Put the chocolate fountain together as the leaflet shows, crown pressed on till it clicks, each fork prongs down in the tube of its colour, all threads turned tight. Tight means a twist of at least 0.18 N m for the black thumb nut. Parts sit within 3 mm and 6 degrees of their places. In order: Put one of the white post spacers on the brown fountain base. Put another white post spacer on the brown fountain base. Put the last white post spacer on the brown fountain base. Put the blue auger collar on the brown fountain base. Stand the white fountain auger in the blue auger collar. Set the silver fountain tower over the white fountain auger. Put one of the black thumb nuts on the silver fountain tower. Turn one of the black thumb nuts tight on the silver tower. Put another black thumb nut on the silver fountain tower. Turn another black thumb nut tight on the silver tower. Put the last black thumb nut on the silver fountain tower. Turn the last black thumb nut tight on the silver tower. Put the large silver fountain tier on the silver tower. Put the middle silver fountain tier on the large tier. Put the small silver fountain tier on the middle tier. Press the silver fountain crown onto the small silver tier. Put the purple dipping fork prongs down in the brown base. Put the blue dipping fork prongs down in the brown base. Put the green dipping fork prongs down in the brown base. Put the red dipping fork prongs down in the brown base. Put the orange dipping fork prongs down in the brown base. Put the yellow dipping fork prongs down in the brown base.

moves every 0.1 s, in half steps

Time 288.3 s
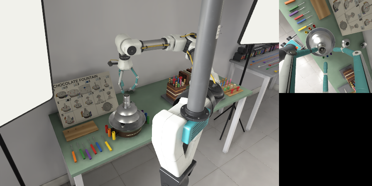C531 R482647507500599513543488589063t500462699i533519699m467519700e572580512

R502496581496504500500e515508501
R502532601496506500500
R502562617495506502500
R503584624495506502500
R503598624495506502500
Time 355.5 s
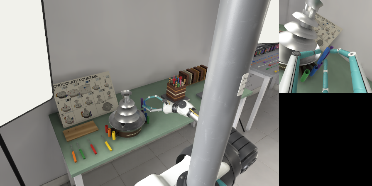C531 R513688523416522550551500586036t500476699i521512700m479512700e612668402

hold
Rt500503500i497498500m503498500
Rt500508500i492495500m508495500
Rt500501500i498498499m502499499
Rt500505499i492495498m507496498
Rt500502500i498498500m502499500
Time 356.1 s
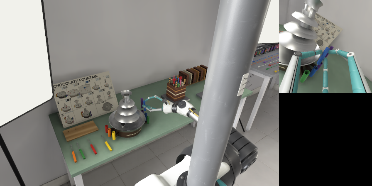C531 R512688524416522550552500586026t500480699i516509699m484509699e612668403

Rt500504501i497498501
Rt500503501i499499501m502499501
Rt500501500m501499500
Rt500505498i493496498m506496498
Rt500509496i488493495m511493495
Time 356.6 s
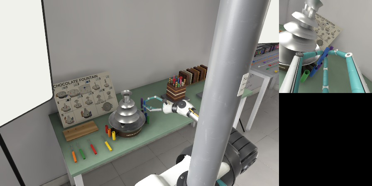C531 R512688524416522550552500586018t500483700i512507700m487508700e612668403

Rt500511496i488493494m512492495
Ri492493496m508494497
Rt500512496i495492497m505493498
Ri496491498m504493498
Rt500511497
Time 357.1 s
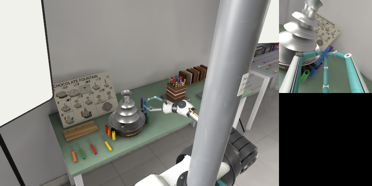C531 R512688524416522550552500586008t500485699i505506697m494506697e612668403

hold
Ri497490498m503492498
Ri492493496m508494497
hold
R499490497
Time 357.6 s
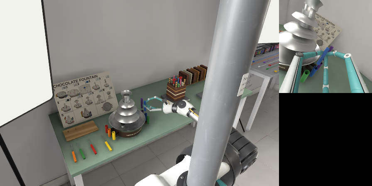C531 R512688524416522550552500586007t500485699i505505698m494506697e612668403

R500486496501500503500
R503486495505500507500
R506492494508500511500
R507502492509500514500
R504508493508500511500
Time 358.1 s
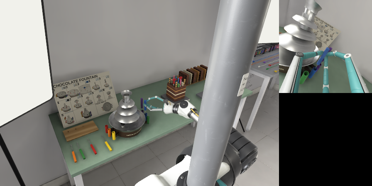C531 R513686523415516551552500586007t500485699i505506698m494506697e610671401

R501512494
R502510496
R500506496
hold
hold
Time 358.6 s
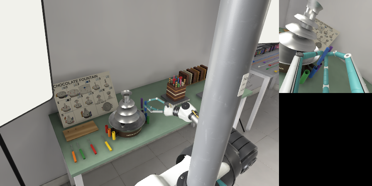C531 R514688523415512551552500586007t500485699i505506698m495506697e608674399

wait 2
Rt500505498i496496498m503497498
Rt500499500i499500500m500500501
Ri501500500m499500500
R499500497t500499500i501501500m498501500
Rt500499500i502501500m498501500
Rt500498500i502501500m497501500
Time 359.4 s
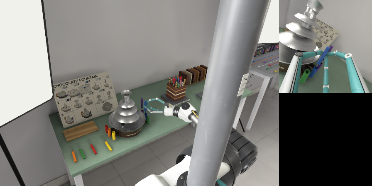C531 R514689523415512551552500586012t500483699i507507698m493507697e608674399

Rt500493500i510504501m491504501
Rt500494500i510504501m490504501
Rt500497500i509503501m491503501
R499496497m495501501
hold
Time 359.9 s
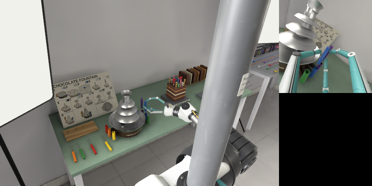C531 R514689523415512551552500586031t500477699i518511699m482511699e608674399

hold
R504496493i501500500
R516494488
R524492481
R527490480e523494487
R533490477e527494483
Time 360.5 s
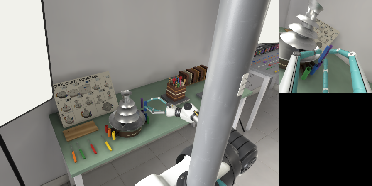C531 R516688521415512551552500586032t500477699i519511699m481511699e611673397

R545490472e534494475
R549490468e534496471
R543490471e528496474
R528492479e516500484
Re507502492
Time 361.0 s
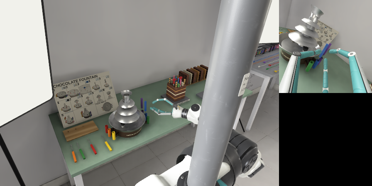C531 R526687516415512551552500586032t500477699i519511699m481511699e618672391

hold
hold
hold
R510494490
R520494484
R525492479503500499500
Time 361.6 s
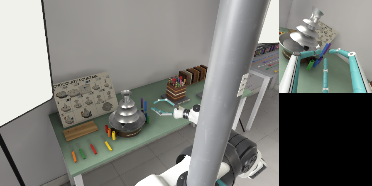C531 R527687515415512551552500586032t500477699i519511699m481511699e620672389

R524490477506498497500t500502500i499499500m501499500
R523484462520496488500t500503499i496498499m504497499
R519478444536494476500t500501500i499499500m501499500
R500474429555492462500t500503499i496498499m504498499
R476470423572488448500t500500501i501501501m498501501
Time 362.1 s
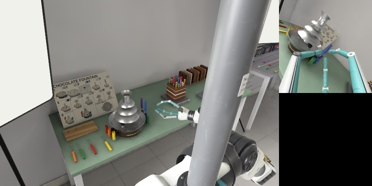C531 R532684506415514551548478585027t500480699i517510699m484509699e626672382

R449472422582484440500e531484467
R432476424585482435500e527480483
R417482426584478434500t500499500e515488494
R406484426583476431500e493506501
R393488429579472429500e472522510
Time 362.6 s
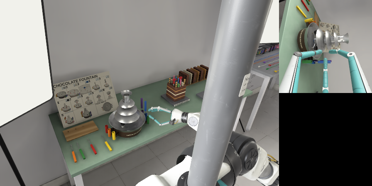C531 R518681490417524550510418556029t500479700i518510700m482510700e630670377

R384492428577470426500e457528525
R374498430573466424500
R366504428567464423500
R358508430559460420500
R354514430550458420500e401494619
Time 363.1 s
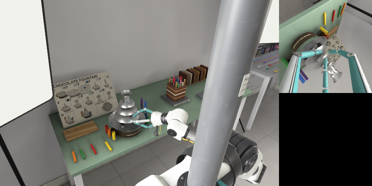C531 R491683474423545546451413503029t500479699i518510700m482510700e617675388

R352520433539456419500e375488630
R350528432528456422500e344484625
R348534436518456425500e318476618
R347540438508458427500e298468600
R346544440498460428500e282458580
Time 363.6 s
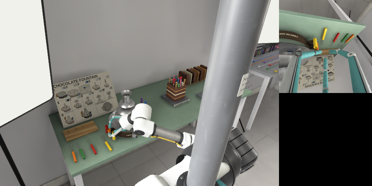C531 R460692461444574537417455467029t500479699i518510700m482510700e582672414

R347548442490464431500e270446555
R349554443483468434500
R354560446479474438500
R371560453477480446500
R393558463479486455500
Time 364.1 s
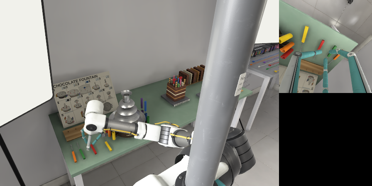C531 R430706448480597517414491450029t500479699i518510700m482510700e532659419

R429548475485492469500
R458536484492496482500
R483520493496500491500
hold
hold
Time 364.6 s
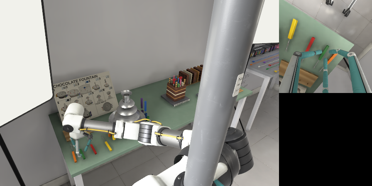C531 R421714445495600508415500447029t500479699i518510700m482510700e513651414

hold
R499498497
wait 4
R498504499
R498512499
R496522500
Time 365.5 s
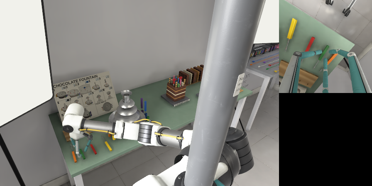C531 R421715445495599509415500447029t500479699i518510700m482510700e513651413

R496530500502502501500
R498528499
R499524497t500503500i497498500m503499500
R499514497t500505500i495497500m505497500
R499508497t500505500
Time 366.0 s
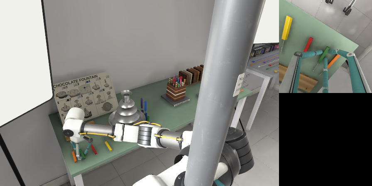C531 R420721445494599509415500448026t500481699i516510700m483510700e512653412

R499502497t500505500i496497500m505497500
Rt500503499i496497498m504498498
Rt500507498i491495497m509495497
Rt500510496i487492495m512492495
Rt500511496
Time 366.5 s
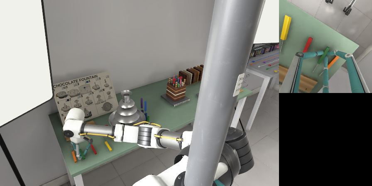C531 R420722445494599509415500448010t500485699i507506698m492506698e512653412

Rt500512496i492492497m507492497
Ri496492497m505492497
Rt500511497i496491498
R499494497i497491497m504491497
R499488497
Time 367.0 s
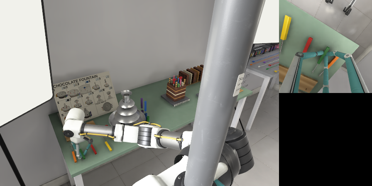C531 R420722445494599509415500448008t500485699i506506698m494506698e512653412

R499478497
R501468498t500512496i498491498m503491498
R506450501500500504500
R517426507501500510500
R536402517502502522500
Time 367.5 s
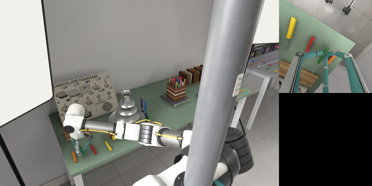C531 R421713446492599510415498448008t500485699i506505698m494505698e515652414

R559380530504504534500t500513496i499491498m502491498
R577370542505508546500
R590366549504512552500
R597370552502516556500t500512496i491494496m509494496
R598374555498518558500
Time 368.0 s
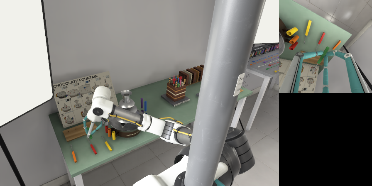C531 R435687455461591514416472453008t500485699i506505698m494505698e543659424

R601378557494522558500
R604382561488524560500
R607386563482528558500i493492496m507492496
R608392565477530560500
R609396568468532560500
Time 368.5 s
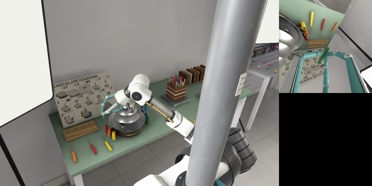C531 R455660469428568517431433473007t500485699i505506697m495506697e573665422

R612402570459532560500
R615406574450534559500e566524465
R618412575439534558500e547522468
R617420577428534557500
R619430578420532555500
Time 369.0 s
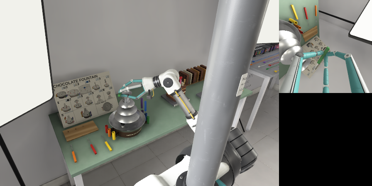C531 R479639486409538518465408520007t500485699i505506697m495505697e587669415

R617446577413530551500
R615464574406526547500
R608486570402524542500i493491497
R603508567399520539500
R594536562404516534500e508500498
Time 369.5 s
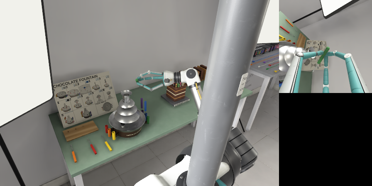C531 R503631502403518518504440580007t500485699i505505698m495505697e591669414

R584566555410514528500e506504494
R569598544422512522500
R553626533437508516500
R536636522455506512500i492493496m507493496
R523630512471504507500
